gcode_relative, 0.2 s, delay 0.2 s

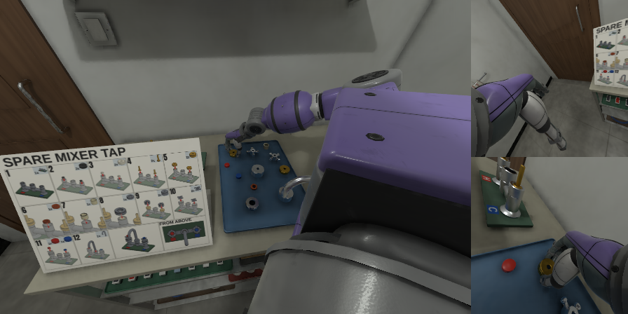R 404 -532 19, 0 0 -100, 96 -27 0, 33, tips 15 22 125, 24 70 125, 6 70 125, -10 41 59. L 401 291 319, 0 0 -100, -100 0 0, 96, tips 15 12 123, 21 -106 124, 4 -106 125, -13 -107 122. Base. Head -60 43. Camera 123 -72 484, 37 -64 -68, -86 -51 0

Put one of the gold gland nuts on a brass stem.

T1 G91 G1 X9.6 Y7.8 Z27.8 A0.1 B0.0 C3.4 S18.2
